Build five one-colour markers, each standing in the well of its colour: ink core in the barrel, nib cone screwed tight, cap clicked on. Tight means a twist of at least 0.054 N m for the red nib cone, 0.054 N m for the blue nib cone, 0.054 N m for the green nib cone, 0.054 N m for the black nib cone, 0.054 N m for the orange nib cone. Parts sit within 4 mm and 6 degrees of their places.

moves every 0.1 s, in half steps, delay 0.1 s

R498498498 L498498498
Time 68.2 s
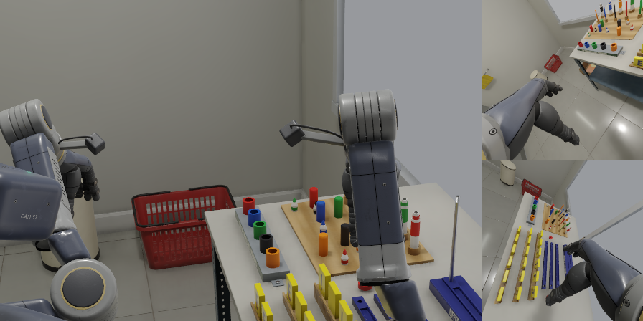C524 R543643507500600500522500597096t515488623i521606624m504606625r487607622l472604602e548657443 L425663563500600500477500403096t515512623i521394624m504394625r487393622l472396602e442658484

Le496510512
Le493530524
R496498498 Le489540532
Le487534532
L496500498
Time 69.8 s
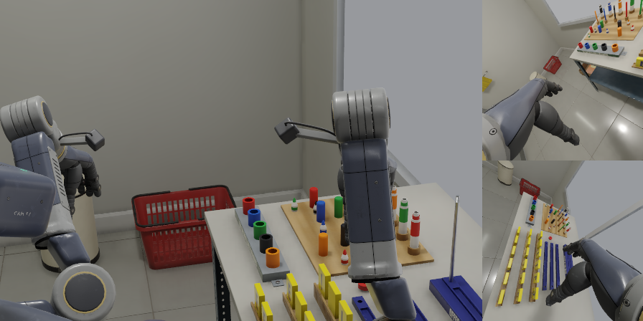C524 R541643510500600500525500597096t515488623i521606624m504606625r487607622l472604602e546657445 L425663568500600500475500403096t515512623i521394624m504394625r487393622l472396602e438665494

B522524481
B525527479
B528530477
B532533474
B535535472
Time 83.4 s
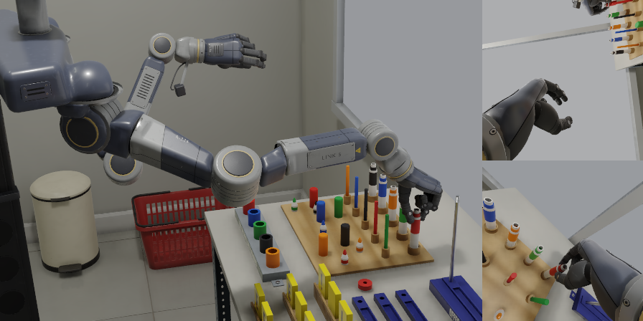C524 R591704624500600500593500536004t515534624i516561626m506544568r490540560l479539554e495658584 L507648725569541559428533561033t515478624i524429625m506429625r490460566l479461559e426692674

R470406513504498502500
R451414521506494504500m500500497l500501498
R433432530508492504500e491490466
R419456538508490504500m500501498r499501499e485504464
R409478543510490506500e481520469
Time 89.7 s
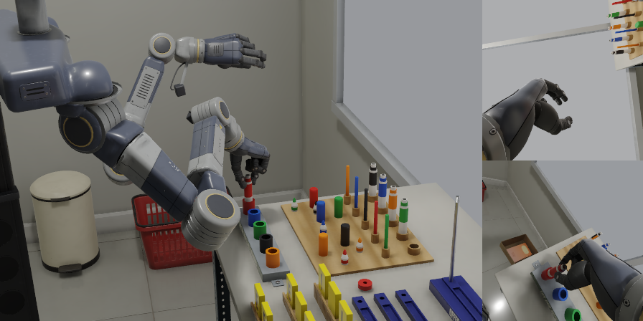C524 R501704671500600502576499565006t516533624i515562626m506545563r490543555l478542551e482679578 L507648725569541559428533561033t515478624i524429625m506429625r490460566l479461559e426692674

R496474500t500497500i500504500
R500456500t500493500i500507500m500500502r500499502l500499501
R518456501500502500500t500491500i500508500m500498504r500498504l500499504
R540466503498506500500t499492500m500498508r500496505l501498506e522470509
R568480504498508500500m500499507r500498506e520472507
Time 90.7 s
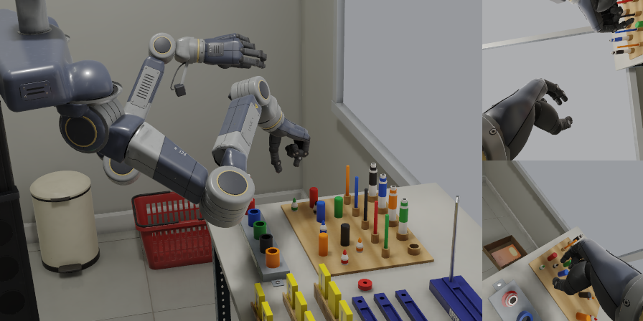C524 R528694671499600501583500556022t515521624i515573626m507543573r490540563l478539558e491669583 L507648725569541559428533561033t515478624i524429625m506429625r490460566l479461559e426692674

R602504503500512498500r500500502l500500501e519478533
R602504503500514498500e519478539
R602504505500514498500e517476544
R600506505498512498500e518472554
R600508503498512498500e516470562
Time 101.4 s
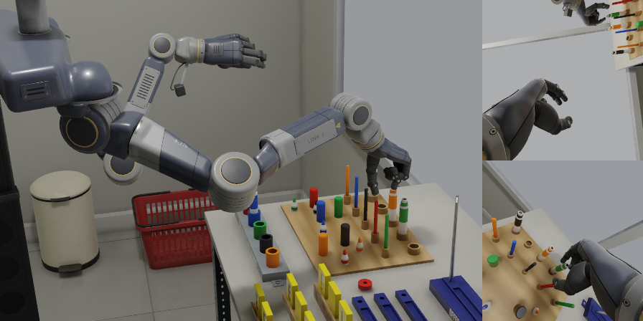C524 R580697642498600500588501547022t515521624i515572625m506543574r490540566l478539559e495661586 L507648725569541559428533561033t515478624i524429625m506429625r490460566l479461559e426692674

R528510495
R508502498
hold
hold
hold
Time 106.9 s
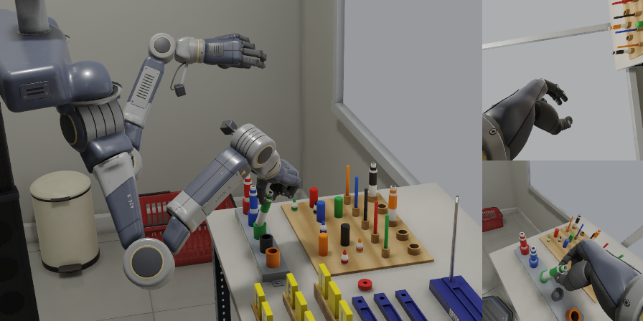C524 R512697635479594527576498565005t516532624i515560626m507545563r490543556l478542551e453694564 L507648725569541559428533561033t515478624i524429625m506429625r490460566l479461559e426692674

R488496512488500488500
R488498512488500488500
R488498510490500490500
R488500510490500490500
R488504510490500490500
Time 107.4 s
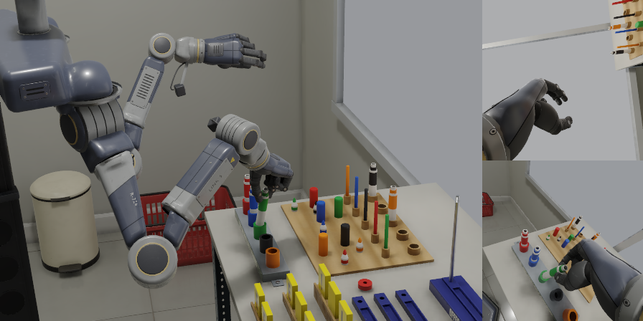C524 R510697637489598516576498565005t516532624i515560626m507545563r490543556l478542551e455693564 L507648725569541559428533561033t515478624i524429625m506429625r490460566l479461559e426692674

R490506508490500492500
R490504508492500492500
R490504508492500492500
R490506508494500494500
R492506508494500494500
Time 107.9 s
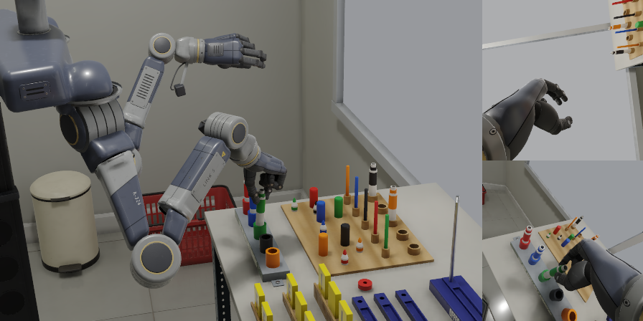C524 R508698639497600508576498565005t516532624i515560626m507545563r490543556l478542551e456693565 L507648725569541559428533561033t515478624i524429625m506429625r490460566l479461559e426692674

R492508506494498494500
R492508506494498496500e502498498
R494508504496500496500e500498498
R496510502
R496510502
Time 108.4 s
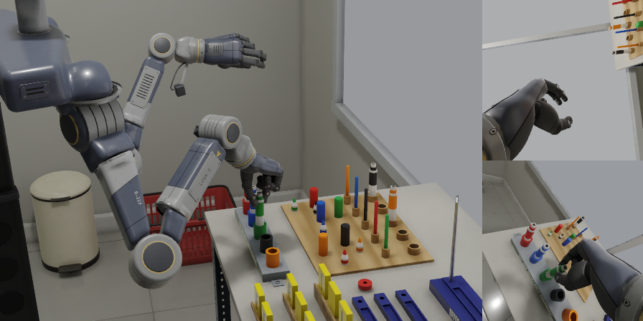C524 R507701641501600503575498566005t516532624i515560626m507545563r490543556l478542551e456693565 L507648725569541559428533561033t515478624i524429625m506429625r490460566l479461559e426691674

R498508502
R498510500
R498510500
hold
R496500500
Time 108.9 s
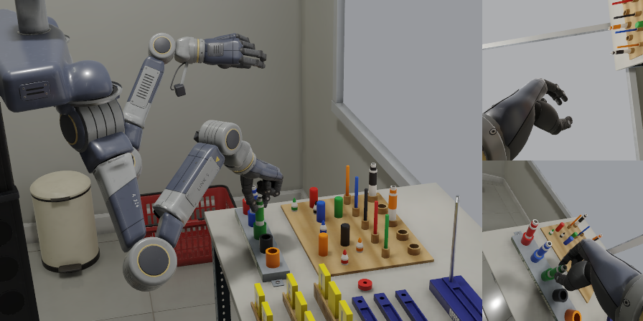C524 R507704641501600503575497566005t516532624i515560626m507545563r490543556l478542551e453695565 L507648725569541559428533561033t515478624i524429625m506429625r490460566l479461559e426692674

hold
hold
hold
R498498502500502500500t501508498i502491497
Rt500503499i500497499
R498498500500502500500t500499500i500501500
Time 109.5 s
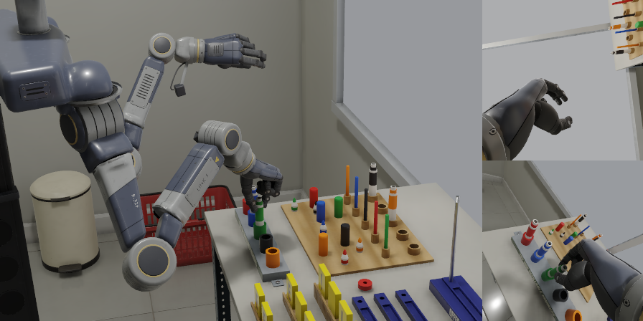C524 R507704641501600503576497565005t516532624i516560626m507545563r490543556l478542551e453695565 L507648725569541559428533561033t515478624i524429625m506429625r490460566l479461559e426691674

R498494500500504500500t500498500i499502500
R498472500t500497500i500503500
R500450504t500496500i499504500
R519450517498502500500t500491500i500510500m500499505r500498504l501498503
R541460531498506500500t500493500m500499504l500499503
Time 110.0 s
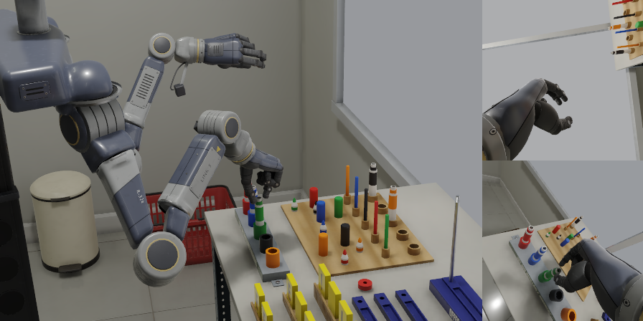C524 R508697641501600503577497564012t515527624i515565626m507545563r490543556l478542551e458692565 L507648725569541559428533561033t515478624i524429625m506429625r490460566l479461559e426691674

R565476548500508500500m500499508r500498507l500498505e579456530
R582488558500510500500m500500506r500500504l500499503e577456540
R588496561500512498500m500500506r500500502e567462550
R588500563500512498500m500500502r500500502l501500502e560466556
R586504562498512498500m500500502e554464560
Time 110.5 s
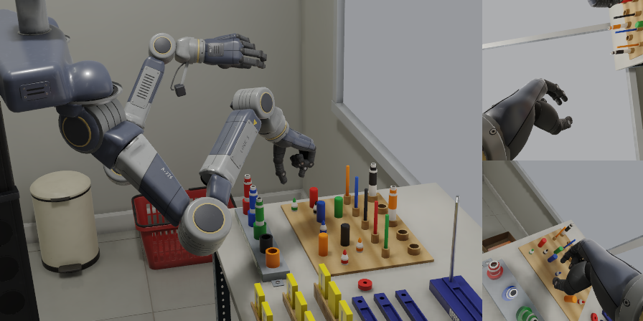C524 R529693655500600502583499556021t515522624i515572626m507543573r490541562l478540556e479681575 L507648725569541559428533561033t515478624i524429625m506429625r490460566l479461559e426692674

R586506562498514498500r500500502e548464565
R590506561500514498500r500500502l500500502e542464569
R590508559500512498500e536464573
R588510559500512498500r500499501e532460579
R588510559498512498500
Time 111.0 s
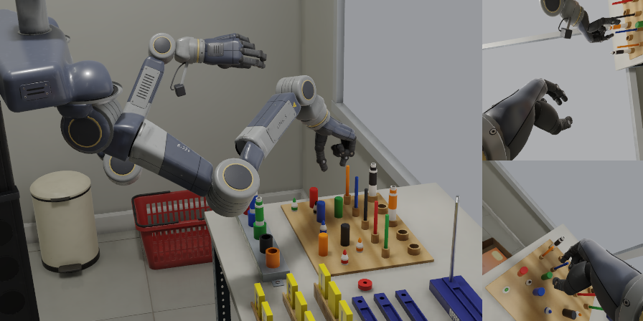C524 R554694673499600501589500546022t515521624i515573626m507543574r490541566l478539559e493670593 L507648725569541559428533561033t515478624i524429625m506429625r490460566l479461559e426692674

R584510556498512498500
R578512552500510498500
R565516542500508498500
R551516533500508496500
R531512519
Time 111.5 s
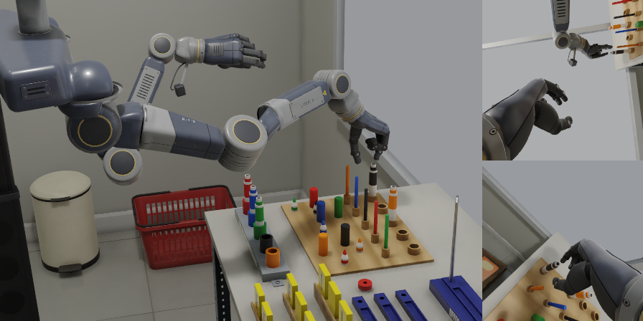C524 R575698687499600500593501538022t515521624i515573626m507543574r490540566l478540560e497657619 L507648725569541559428533561033t515478624i524429625m506429625r490460566l479461559e426692673

R512506504
hold
hold
R498500498
hold
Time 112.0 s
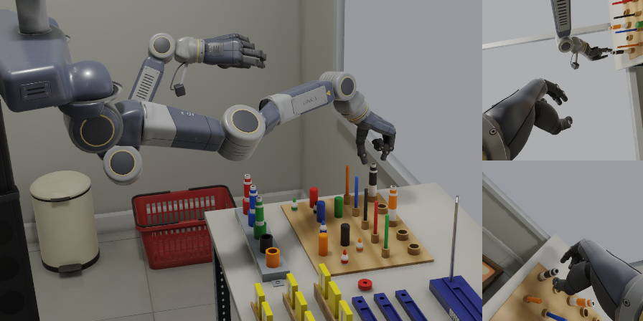C524 R579699689500600500593500536022t515521624i515573626m507543574r490540566l478540560e496654625 L507648725569541559428533561033t515478624i524429625m506429625r490460566l479461559e426692673

Rt500501500i500497499
R496506500498502500500t500505500i500493499
R494518498i500494500
R494526498500500500500t500504500
R496530498t500504500i500496500
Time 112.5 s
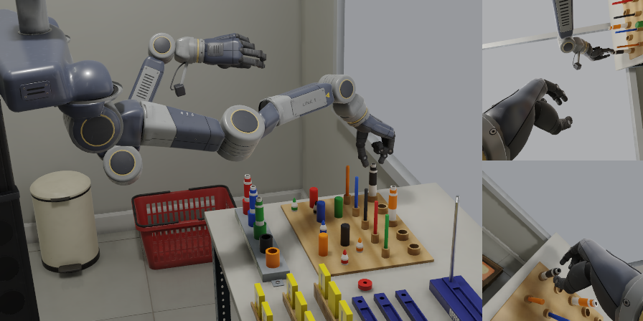C524 R578702689500600499593500536014t515526624i515567625m507543574r490540566l478540560e496655626 L507648725569541559428533561033t515478624i524429625m506429625r490460566l479461559e426692674

R498526498t500504500i500495500
R496518498t500504500i500495500
R496508498t499504500i500495500
Rt500504500i501494500
Rt500501499i500498499
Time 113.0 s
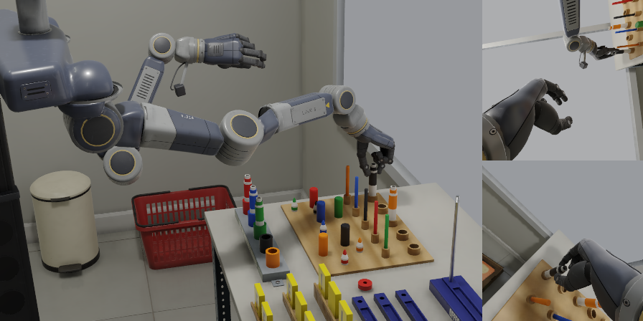C524 R579707689500600500593500536007t515530625i515561626m507543574r490540566l478540560e495657626 L507648725569541559428533561033t515478624i524429625m506429625r490460566l479461559e426692674

Rt501505498i501494498m500500499r500500499l500500499
R496500500t501510497i501491496m500500497r500500497l500500497
Rt501512497i502490497l501500497
Ri502490497m500500497r500500497
Rm500500497r500500497l501501498
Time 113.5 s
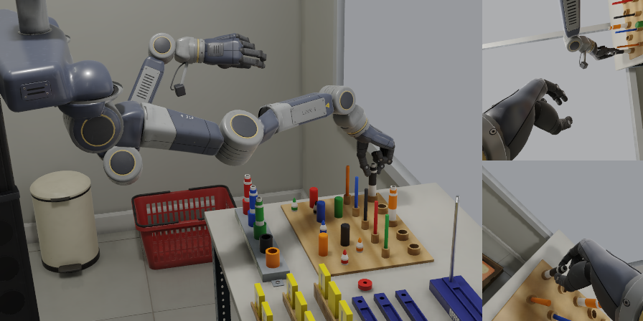C524 R579708689500600500593500536005t515531624i516559625m507543571r490540563l479540557e495657626 L507648725569541559428533561033t515478624i524429625m506429625r490460566l479461559e426692674

R496498498t501510497m500500497l501500498
R496498496m500500497r500500497l500500498
hold
Rm500500497r500501497l500500498
hold
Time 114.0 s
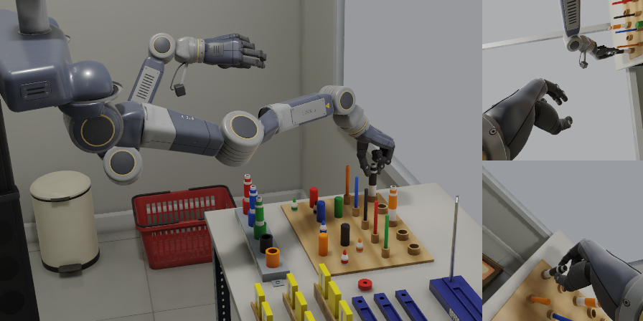C524 R578708688500600500593500536005t515532624i516560625m507544567r490540559l479540554e495658626 L507648725569541559428533561033t515478624i524429625m506429625r490460566l479461559e426692674

Rm500500497l500501498
R496490500
R496464498m500501498r499501499
R490438492502500500500
R471430473504496502500r500501499l500501499e514498444
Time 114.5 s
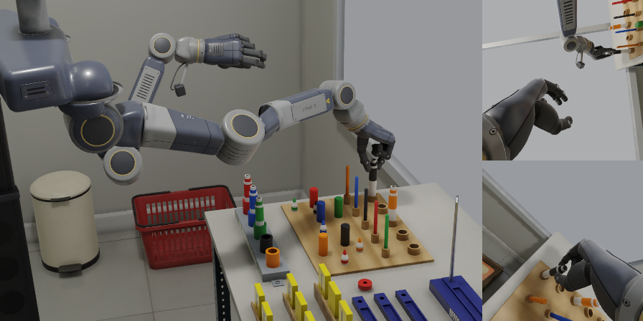C524 R578702688500600500593500536005t516532624i516560625m507544563r490541557l478541552e496657625 L507648725569541559428533561033t515478624i524429625m506429625r490460566l479461559e426692674

R455434453506492504500e511512414
R440450436508490506500e503526402
R432466428510490506500r499502499
R428480424510490508500
R426488424510488508500
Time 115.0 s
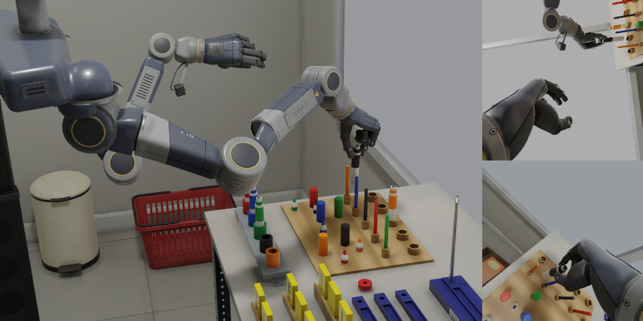C524 R564689673497600507590499543006t516532624i516560625m507545563r490543556l478542551e497662602 L507648725569541559428533561033t515478624i524429625m506429625r490460566l479461559e426692674

R426494424510488508500
R426498424510488508500e456546423
R426502424510488508500e450544429
R428506424510488508500e444544438
R428506424510488508500
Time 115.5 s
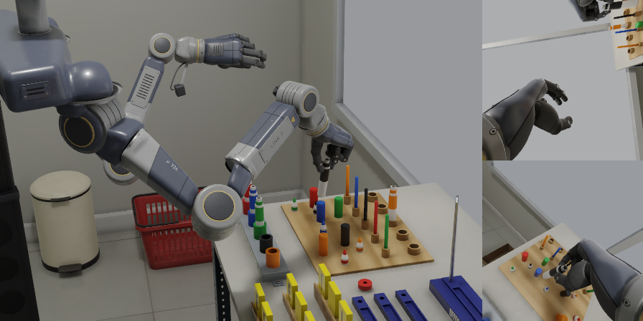C524 R544688652490598517585499552005t516532624i516560625m507545563r489543556l478542551e485676579 L507648725569541559428533561033t515478624i524429625m506429625r490460566l479461559e426692674

R426508424510488510500
R426510424510488510500
R428512426510488508500
R430514426508488508500e427534472
R434516432508488510500
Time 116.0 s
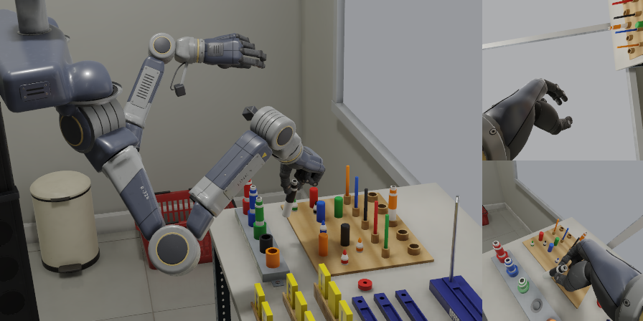C524 R524691631482595525579499561005t516532624i516560625m507545563r489543556l478542551e465689568 L507648725569541559428533561033t515478624i524429625m506429625r490460566l479461559e426692674

R448520447506490508500
R467518467504494504500
R482510485
R492504496500498502500
Rt502510497i501489496
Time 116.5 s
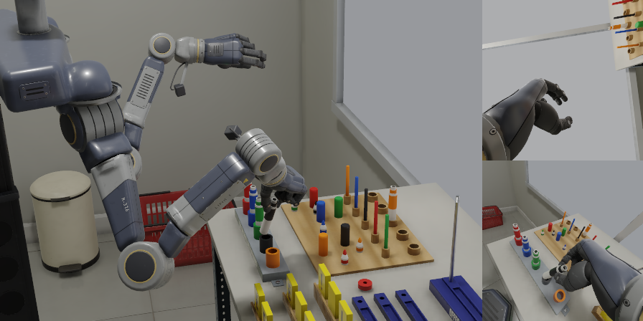C524 R514695621477593528576499565005t516532624i516560625m507545563r489543556l478542551e452695566 L507648725569541559428533561033t515478624i524429625m506429625r490460566l479461559e426691674

hold
R498498500
hold
R496498500
hold
R498500500
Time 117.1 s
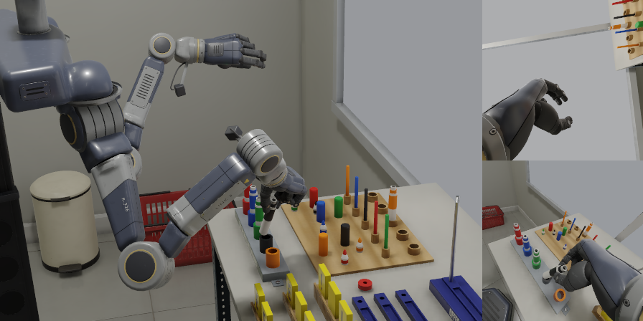C524 R514695621476593528576500565006t517532624i516559625m507545563r489543556l478542551e452695565 L507648725569541559428533561033t515478624i524429625m506429625r490460566l479461559e426691674

R502504498502500502500
R504506498506500504500
R504506498506500504500
R502506496
R502504496
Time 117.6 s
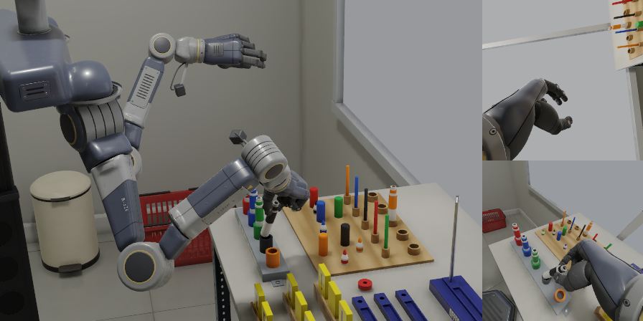C524 R515696620474591531576500566006t517532624i516559625m507545563r489543556l478542551e451696566 L507648725569541559428533561033t515478624i524429625m506429625r490460566l479461559e426691674

R502502496498500500500
R500500498496500496500t500510498
R494496504492500492500
R490494508488500490500
R488494510488500488500
